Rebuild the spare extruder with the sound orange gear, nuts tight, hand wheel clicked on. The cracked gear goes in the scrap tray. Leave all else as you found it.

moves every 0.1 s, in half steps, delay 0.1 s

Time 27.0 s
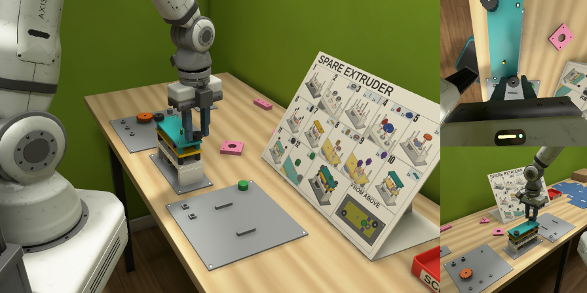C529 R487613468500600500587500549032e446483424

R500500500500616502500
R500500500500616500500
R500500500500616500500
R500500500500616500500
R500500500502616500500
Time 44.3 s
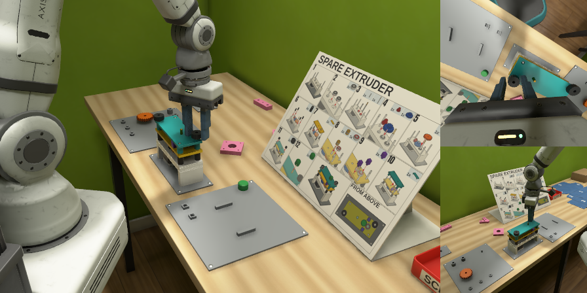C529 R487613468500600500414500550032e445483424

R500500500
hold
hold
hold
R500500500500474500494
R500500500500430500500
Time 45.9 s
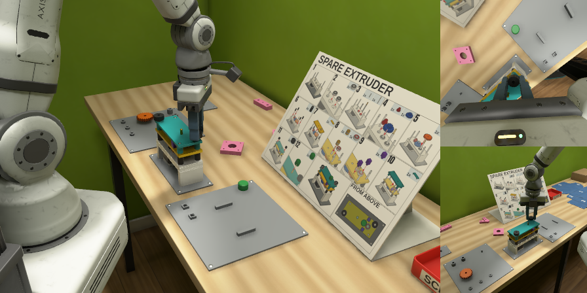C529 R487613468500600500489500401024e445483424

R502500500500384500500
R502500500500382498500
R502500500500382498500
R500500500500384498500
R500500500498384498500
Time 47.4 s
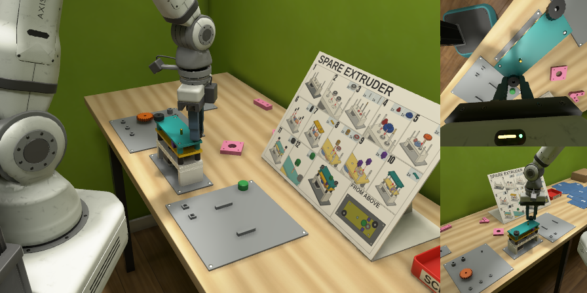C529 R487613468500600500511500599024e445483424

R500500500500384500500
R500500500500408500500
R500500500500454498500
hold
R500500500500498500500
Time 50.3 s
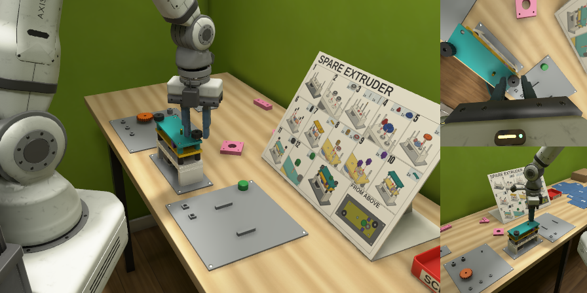C529 R487613468500600500595500468032e445483424

R500500500500618500500
R498500500500616502500
R500500500500616502500
R500498500502616500500
R500500500500616500500
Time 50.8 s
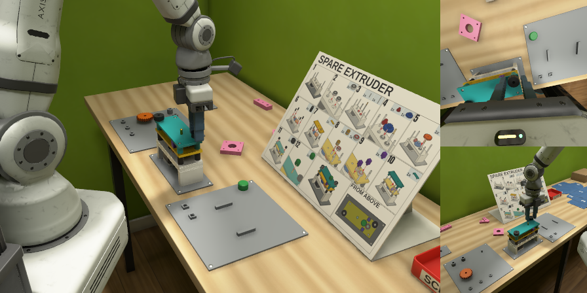C529 R487613468500600500520500402032e445483424

R500500500500616500500
R500500500500616500500
R500498500502616500500
R500500500502616500500
R500500500500616500500
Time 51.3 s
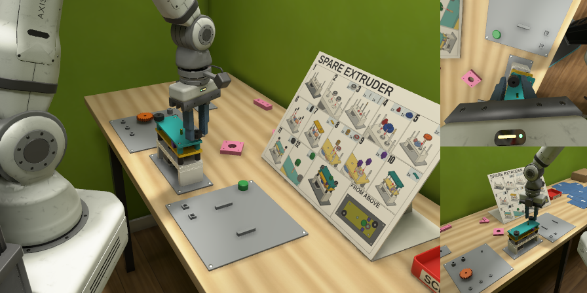C529 R487613468500600500425500434032e445483424

R500500500500616500500
R500500500500616500500
R500500500502616500500
R500500500500592500500
R500498500500546500500
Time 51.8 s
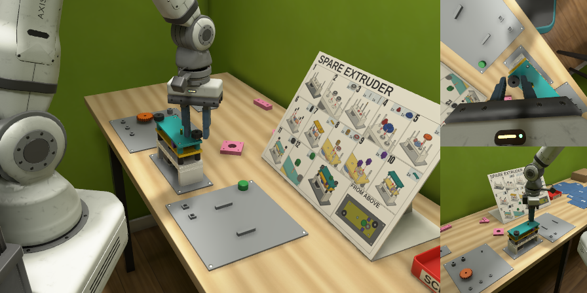C529 R487613468500600500405500531032e445483424

R500500500500512500500
hold
R500500500500500500487
hold
hold
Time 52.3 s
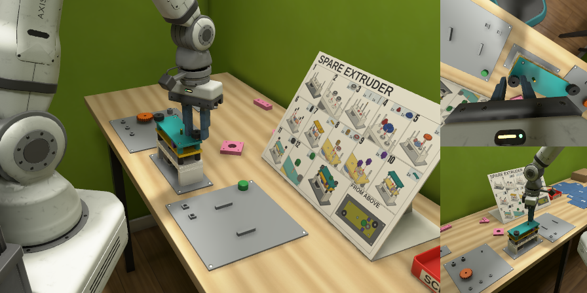C529 R487613468500600500414500550026e445483424

hold
R500500500500476500500
R500500500500432500494
R500500500500398500500
R500500500500388500500
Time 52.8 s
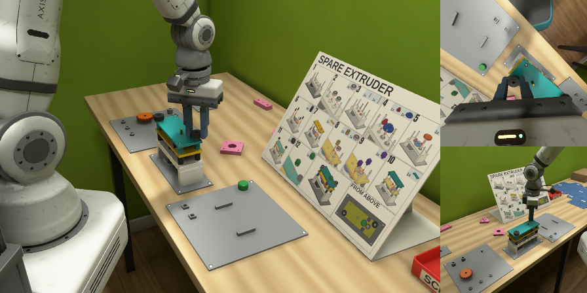C529 R487613468500600500402500521024e445483424

R500500500500386500500
R500500500500386500500
R500500500498386500500
R500498500498386498500
R500500500500386498500
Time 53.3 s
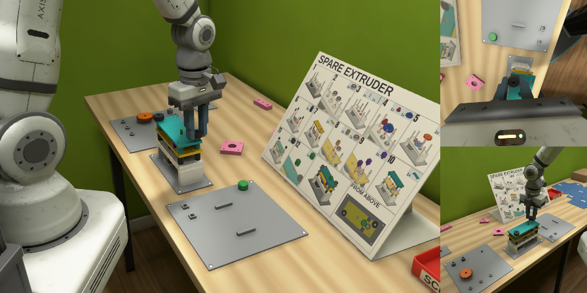C529 R487613468500600500431500428024e445483424

R500500500500386500500
R500500500500386500500
R500500500500386500500
R500500500500386500500
R500498500500386500500
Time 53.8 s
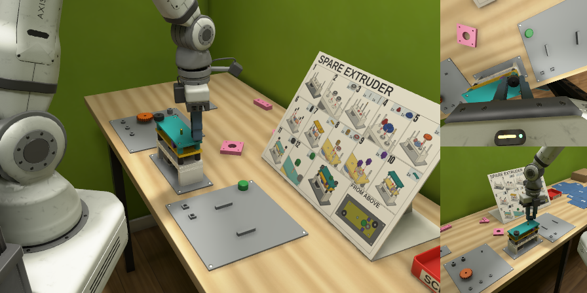C529 R487613468500600500526500403024e445483424

R500498500500386498500
R500500500500386498500
R500500500498386498500
R500500500498386500500
R500498500498386500500
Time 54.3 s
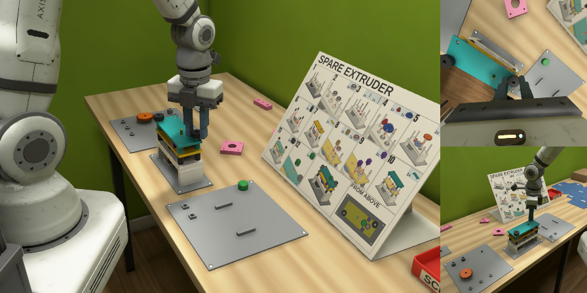C529 R487613468500600500596500472024e445483424

R500498500500386498500
R500498500500386498500
R500498500500386498500
R500498500500386498500
R500496500500386498500
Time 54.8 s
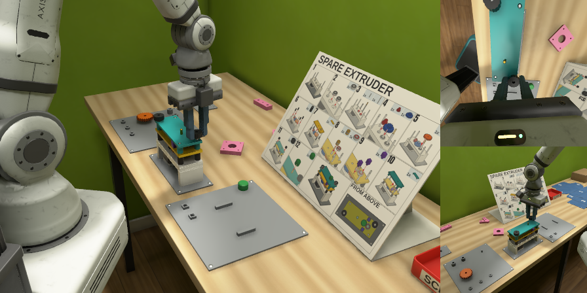C529 R487613468500600500574500567024e445483424

R500496500500384498500
R500494500500384500500
R500494500500386500500
R500496500500386498500
R500498500500410498500
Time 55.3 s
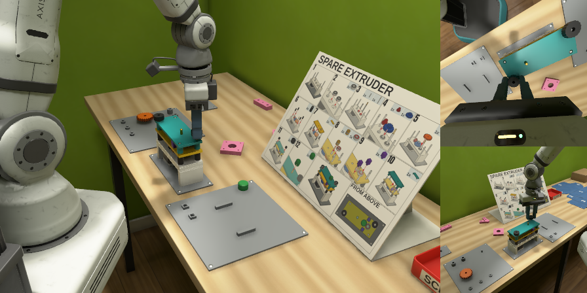C529 R487612468500600500480500598024e445483424

R500500500500454500500
hold
hold
hold
R500482498500508500500
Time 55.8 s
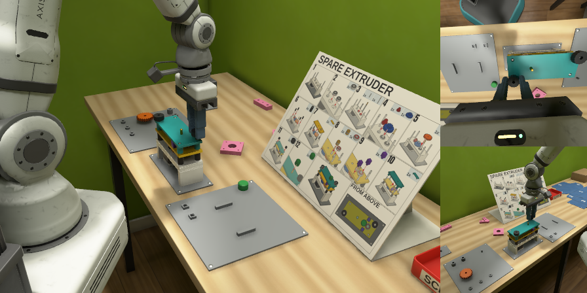C529 R487612468500600500452500588024e445483423

R504468496500516500500
R513470486500526500500
R523486479500534500500
R527496473498538500500
R527500473498538500500
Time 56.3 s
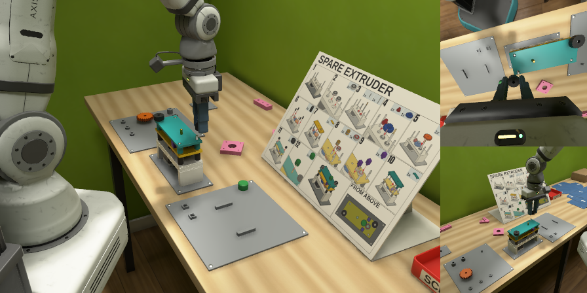C529 R490607465500600500471500596024e443481420

R527502473500540500500
R529506473500540500500
R527510473500538500500
R525516475500538500500
R523522477500540500500
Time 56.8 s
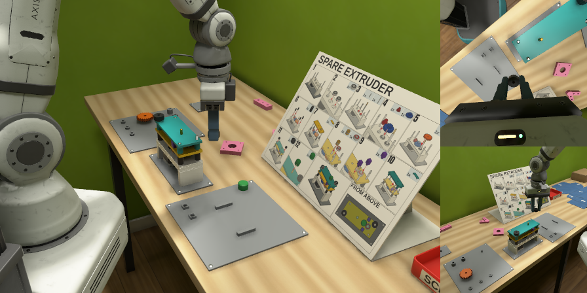C529 R497608458500600500506500600024e446482418

R521526481500540500500
R517530485500538498500
R513534486500538498500
R508536490500538500500
R506538494500538500500
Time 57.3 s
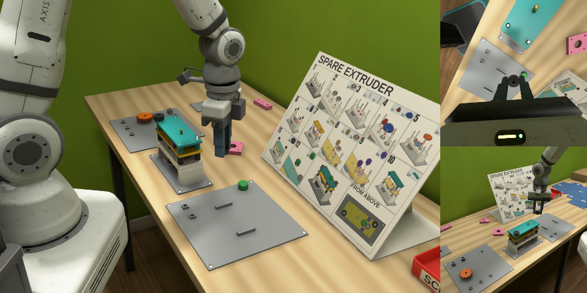C529 R501616453500600500540500591024e452484420

R504538498500538500500
R502538500500540500500
R500538500500540500500
R500538500500538500500
R500538500500538500500
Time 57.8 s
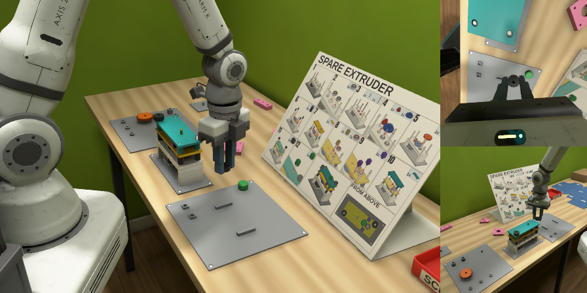C529 R502626453500600500570500572024e460488425

R500540500500538500500
R500540500500536500500
R500540500500532500500
R500538500500520500500
R500536500
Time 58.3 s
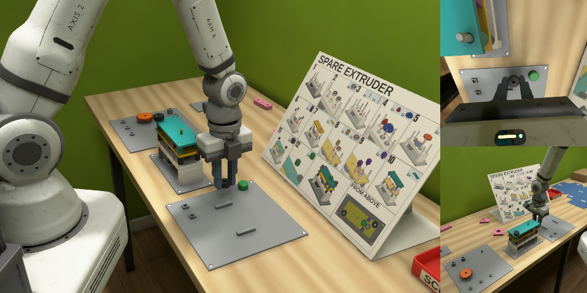C529 R502637453500600500589500546024e468494430

R500524500
hold
hold
R500502500500500500514
hold
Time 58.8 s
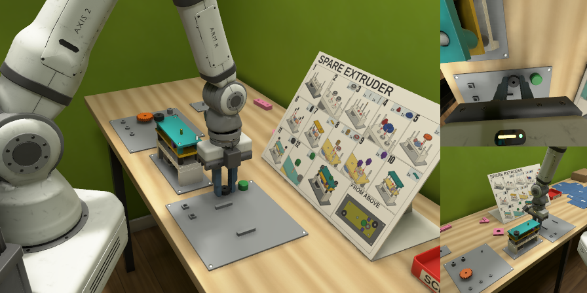C529 R502641453500600500589500545024e471496432

hold
hold
R500494500
R500474500
R500450500500502500500
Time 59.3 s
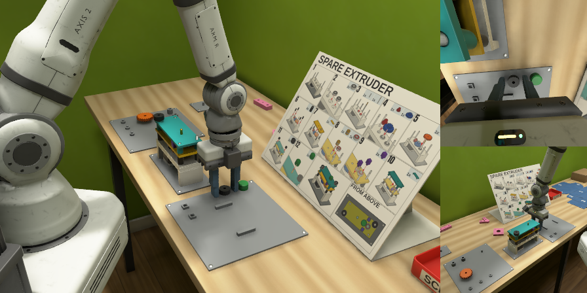C529 R502640453500600500589500545038e471496432

R498428498500516500500
R498416500500532500500
R498412502500538500500
R494414506500538500500
R483420517500540500500
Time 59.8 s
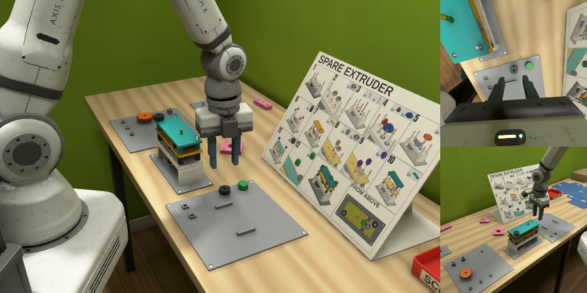C529 R502620453500600500597500525038e458487424

R471430531500540500500
R456450544500540500500
R444472554502538502500
R438488560502538502500
R438496562500540502500
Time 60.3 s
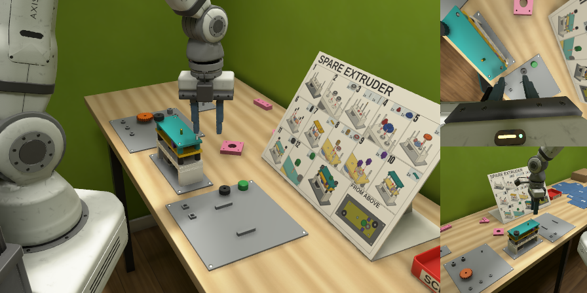C529 R492607463500600500599500490038e444482419

R438500562500540500500
R438502562502540500500
R436502562502540502500
R438500562502540502500
R437500564500540502500
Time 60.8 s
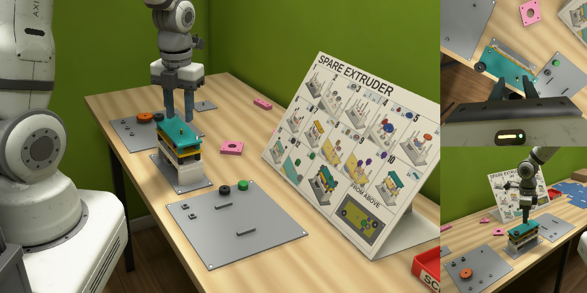C529 R475607479500600500589500455038e439482424

R440502560500538502500
R450510550502534500500
R465520537502528500500
R479530519502516502500
R494534506500508502500
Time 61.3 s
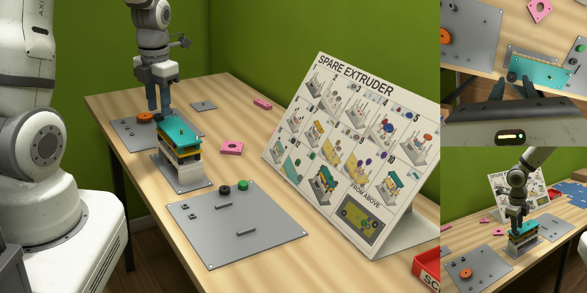C529 R463609492500600500572499431038e436484432

R500524500500502500500
hold
hold
R500498498500500500462
hold
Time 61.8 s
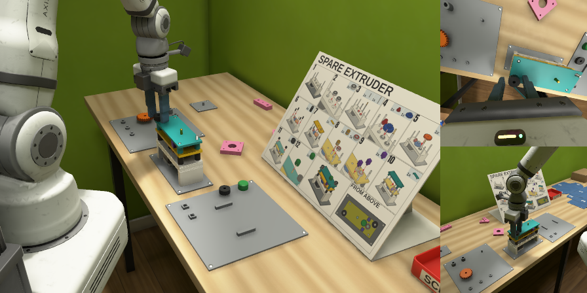C529 R462614492500600500571500430038e438485436

hold
R500500500
hold
hold
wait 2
R500500502500454500500
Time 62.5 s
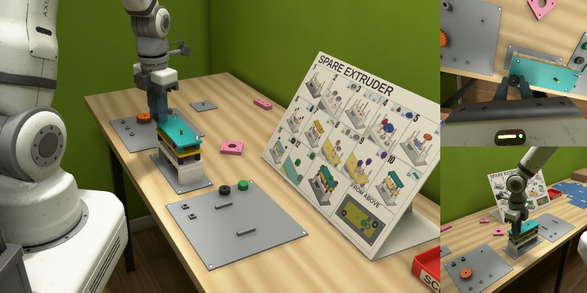C529 R463613492500600500571499430024e438485436

R500500502500408500500
R500500502500386500500
R500500502500384500500
R498500502500382500500
R498500502500382500500
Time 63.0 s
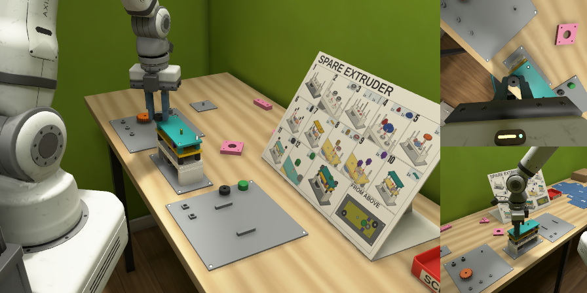C529 R463613492500600500600500494024e438485436

R498500502500384500500
R498500502500384500500
R498500502500384500500
R498500502500384500500
R498500502500384500500
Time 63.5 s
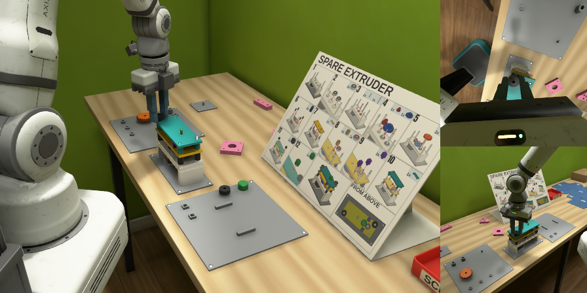C529 R463613492500600500556500583024e438485435

R498500500498382498500
R498500500498382498500
R498500500500384500500
R498500500500384500500
R498500500498392500500
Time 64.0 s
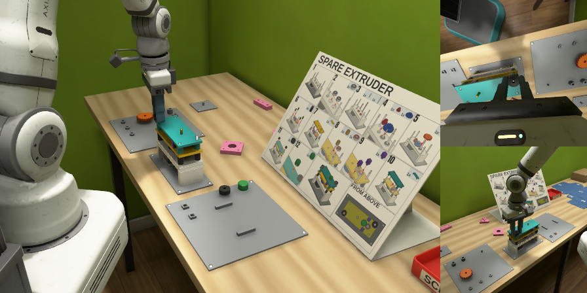C529 R463613492500600500457500590024e438485435

R498500500500430500500
R498500500500472500500
hold
hold
R498500500500502500510
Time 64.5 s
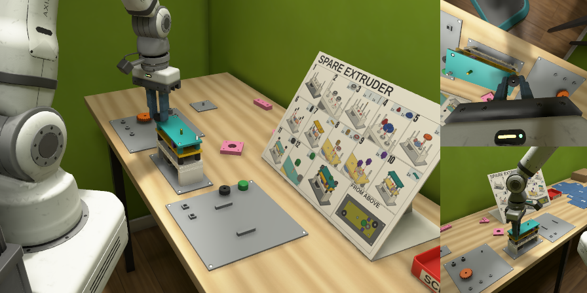C529 R463613492500600500417500556024e438485435

R498500500500502500509
hold
hold
R500500498500508500500
R500500498500546500500
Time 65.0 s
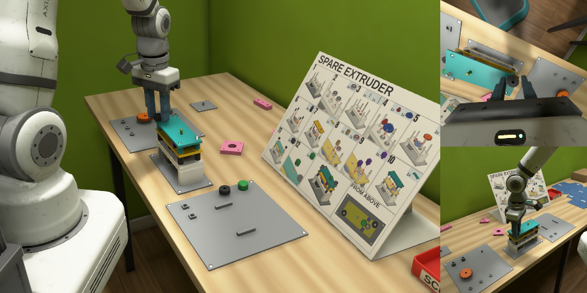C529 R463613492500600500418500557033e438485435

R500500500500588500500
R500500500500612500500
R500500500500616500500
R500498500500616500500
R500498500500616502500
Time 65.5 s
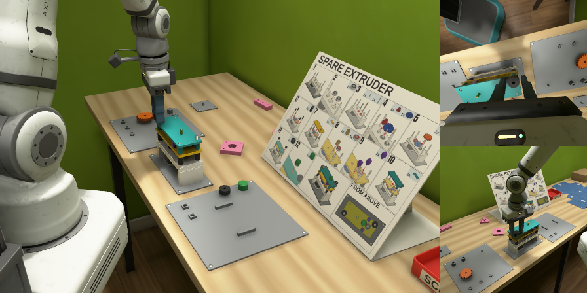C529 R463614492500600500477500597033e438485436

R500500500500616502500
R500500500500616500500
R500500500500616500500
R500500500500616500500
R500500500500616500500
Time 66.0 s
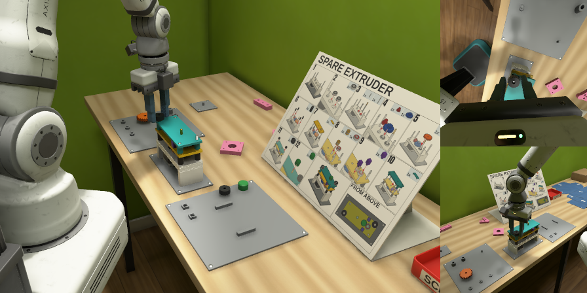C529 R462613492500600500572500569033e438485436

R500500500500616500500
R500500500500616500500
R500500500502616500500
R500500500502616500500
R500498498500616502500
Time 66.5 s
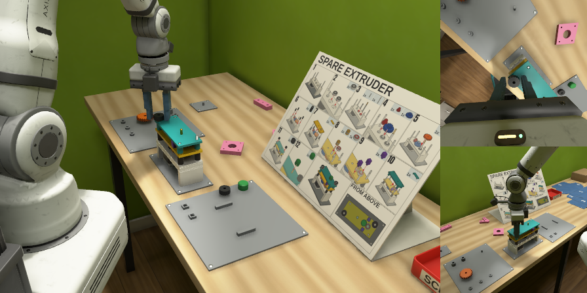C529 R463614492500600500596500472033e438485436

R500498500500616502500
R500500500500616500500
R500500500500616500500
R500500500500616500500
R500500500502616500500
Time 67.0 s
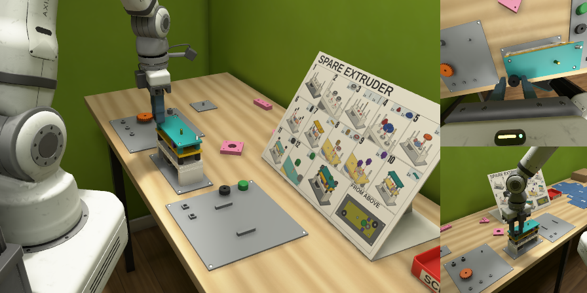C529 R462613492500600499525499403033e438485436

R500500500502616500500
R500500498500616502500
R500500500500618502500
R500500500500616500500
R500498500500616500500
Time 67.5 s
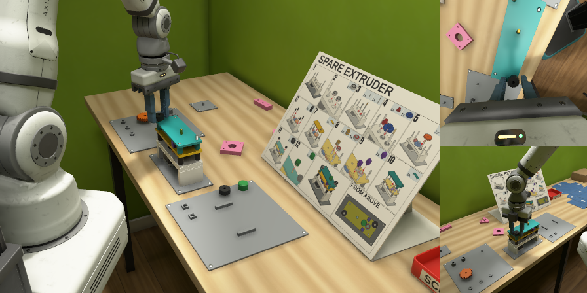C529 R463614492500600500428499430033e438485436

R500498500500616500500
R500500500500608500500
R500500500500570500500
R500500500500528500500
hold
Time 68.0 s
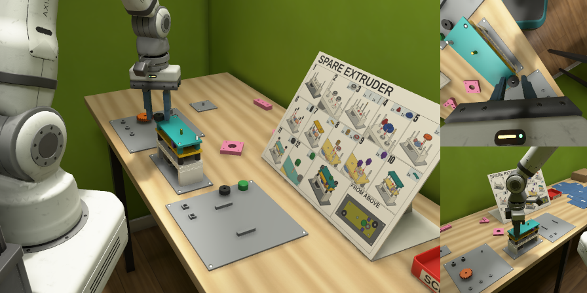C529 R463613492500600499401500515033e438485436

R500500500500500500486
hold
hold
hold
hold
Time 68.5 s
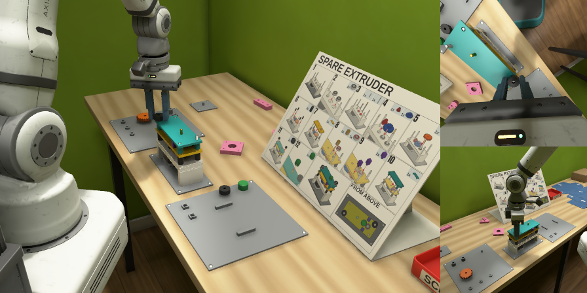C529 R463613492500600499401500517024e438485436

hold
R498500500500492500500
R498500500500454500500
R498500500500410500500
R498500500500388500500
R498500500500384500500
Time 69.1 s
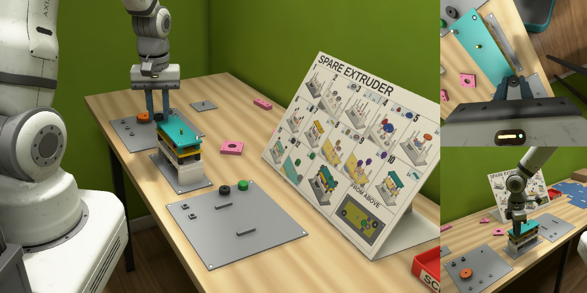C529 R463613492500600499401500486024e438485436

R498500500500382500500
R498500500500382498500
R498500500500382498500
R498500500500384500500
R498500500500384500500
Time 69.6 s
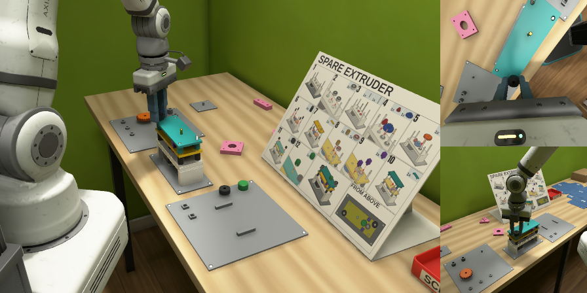C529 R463613492500600499463500407024e438485436

R498500500500382500500
R498500500500382500500
R498500500500384500500
R498500500500384500500
R498500500500382500500
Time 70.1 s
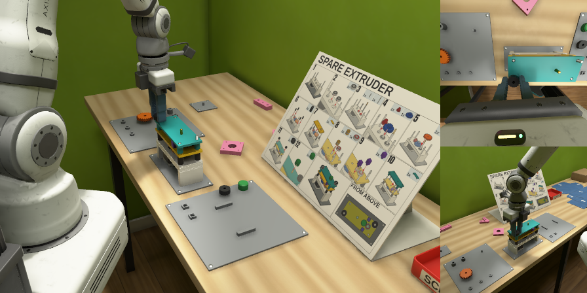C529 R463613492500600500561500421024e438485435

R498500500500382500500
R498500500500384500500
R498500500500384500500
R498500500500382498500
R498500500500382498500
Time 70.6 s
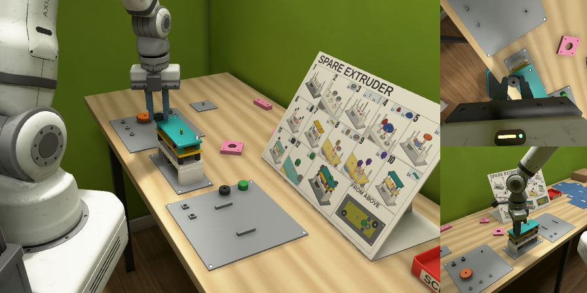C529 R463613492500600500599500513024e438485435

R498500500500384498500
R498500500498384500500
R498500500498382498500
R498500500500382500500
R498500500500384500500
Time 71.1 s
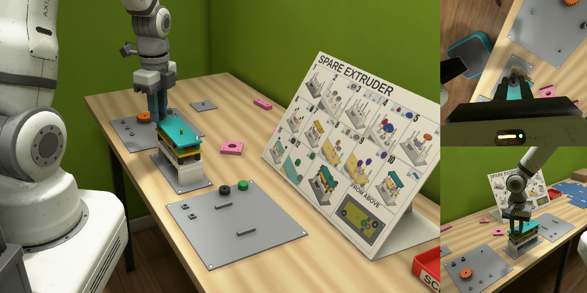C529 R463613492500600500538500592024e438485435

R498500500500384500500
R498500500500384500500
R498500500500384500500
R498500500500390500500
R498500500500430500500
